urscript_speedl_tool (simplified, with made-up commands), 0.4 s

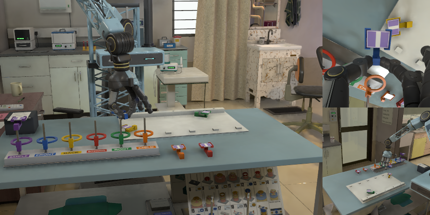R -147 409 1385, 3 100 3, 78 -4 63, 9, tips 0 -18 174, 30 99 175, 0 15 176, -30 101 174. Base. Camera 524, 0 27 96, 100 1 0

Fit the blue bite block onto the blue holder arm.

speedl(in_tool([0.010, -0.242, -0.077, 0.00, 0.00, 0.39]), a=5)
rq_move(255)
set_thumb([0.000, 0.000, 0.000])
set_index([0.000, -0.010, 0.003])
set_middle([0.000, 0.000, 0.000])
set_ring([0.000, -0.004, 0.002])
set_base([0.000, 0.000, 0.000])
